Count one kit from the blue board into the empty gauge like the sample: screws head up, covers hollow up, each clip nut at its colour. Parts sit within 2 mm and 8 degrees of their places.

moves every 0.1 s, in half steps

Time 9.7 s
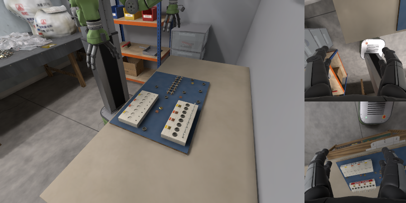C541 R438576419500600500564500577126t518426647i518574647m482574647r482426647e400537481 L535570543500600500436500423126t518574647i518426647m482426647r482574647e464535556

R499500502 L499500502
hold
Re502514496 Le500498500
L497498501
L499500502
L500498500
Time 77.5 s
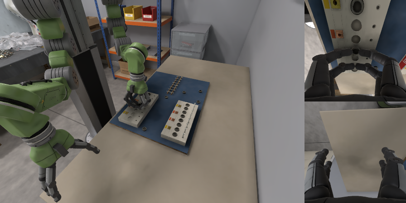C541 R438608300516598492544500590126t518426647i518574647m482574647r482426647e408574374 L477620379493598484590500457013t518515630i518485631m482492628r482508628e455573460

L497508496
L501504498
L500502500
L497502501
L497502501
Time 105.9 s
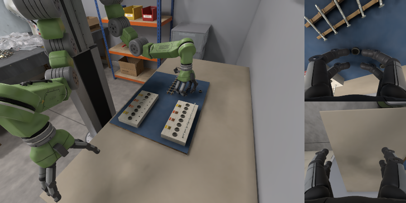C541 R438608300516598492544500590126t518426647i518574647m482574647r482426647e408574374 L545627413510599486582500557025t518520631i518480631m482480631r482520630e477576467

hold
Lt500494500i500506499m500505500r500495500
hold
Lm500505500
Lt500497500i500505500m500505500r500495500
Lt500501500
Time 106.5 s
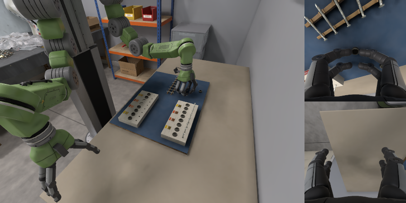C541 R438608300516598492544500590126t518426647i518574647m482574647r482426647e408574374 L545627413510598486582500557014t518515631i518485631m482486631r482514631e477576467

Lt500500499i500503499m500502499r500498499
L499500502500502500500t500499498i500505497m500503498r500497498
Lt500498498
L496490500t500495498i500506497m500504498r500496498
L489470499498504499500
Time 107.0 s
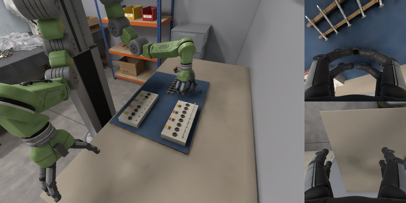C541 R438608300516598492544500590126t518426647i518574647m482574647r482426647e408574374 L545626412510599486583500556013t518516631i518486631m482490629r482510628e477576467

L469460491500510500500
L440464476500516500500t500496498
L413474464500522500500
L394484457499524502500
L385492453499526502500
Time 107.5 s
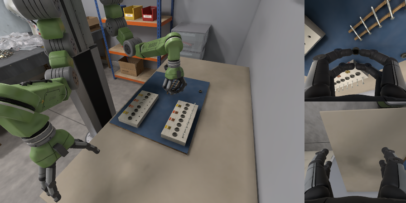C541 R438608300516598492544500590126t518426647i518574647m482574647r482426647e408574374 L524618403508598484592500540013t518516631i518486631m482492628r482508628e469577467

L383494452500528500500
L383494452499528502500
L384496454501528503500
L390496455499526502500
L401496461499524502500
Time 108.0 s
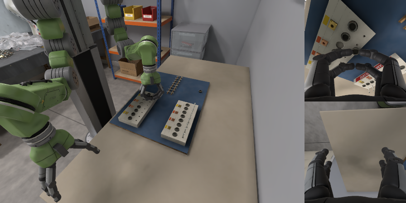C541 R438608300516598492544500590126t518426647i518574647m482574647r482426647e408574374 L493617390504598483599499516013t518516631i518486631m482492628r482508628e458579466

L420502468499518502500
L441512479499514502500
L463512488499508502500
hold
L497500501
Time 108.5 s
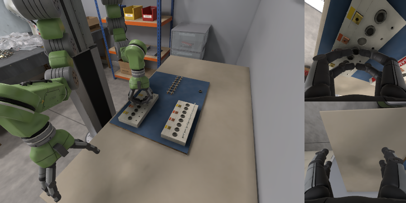C541 R438608300516598492544500590126t518426647i518574647m482574647r482426647e408574374 L482619386501598483600500508013t518516631i518486631m482492628r482508628e454579465

hold
hold
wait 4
L499506497
L498512495
L500510496
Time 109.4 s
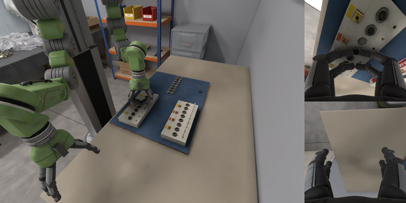C541 R438608300516598492544500590126t518426647i518574647m482574647r482426647e408574374 L482621385501598483600500508013t518516631i518486631m482492628r482508628e454580465

L501504498
L500504500
L498502499
hold
L499500502
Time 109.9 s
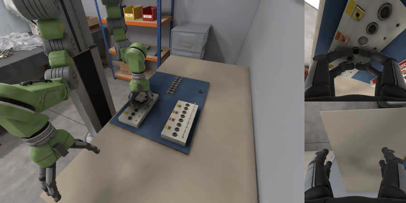C541 R438608300516598492544500590126t518426647i518574647m482574647r482426647e408574374 L482622384501598483600500508013t518515631i518486631m482492628r482508628e454580464

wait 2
Lt500498499i500503498
Lt500499500i500501500
Lt500501500i500499500m500499500r500501500
Lt500502500i500498500m500498500r500502500
Lt500503500i500497500m500497500r500503500
Lt500504500i500496500m500496500r500504500
Lt500506500i500495500m500492501r500508501
Lt500504500m500492502r500508502
Lt500502500m500493502
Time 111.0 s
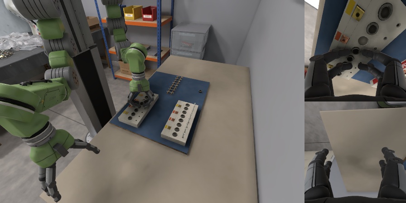C541 R438608300516598492544500590126t518426647i518574647m482574647r482426647e408574374 L482622384501598483600500508023t518521631i518482631m482486628r482514628e454580464

Lr500504502
Lt500498500
hold
L506492505500504500500m500499501
L520480510500508500500
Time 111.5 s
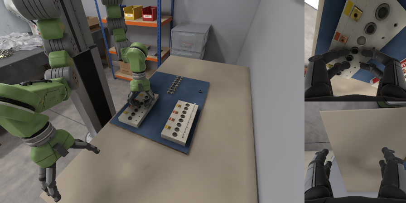C541 R438608300516598492544500590126t518426647i518574647m482574647r482426647e408574374 L483621384501598483600500506024t518520630i518480631m482481630r482519630e454580464

L543478517500516500500
L571486527500526500500
L595494537500536500500
L612498544500542500500
L620500546499544497500
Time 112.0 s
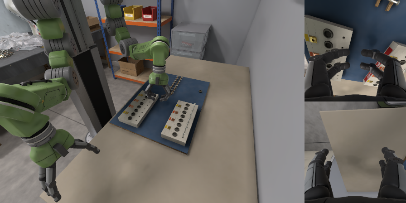C541 R438608300516598492544500590126t518426647i518574647m482574647r482426647e408574374 L504619392496598483598501480024t518520630i518480631m482480631r482519630e463576464

L623500549499546497500
L621500548501546498500
L621500548501546498500
L621500548499546497500
L620500550499544497500
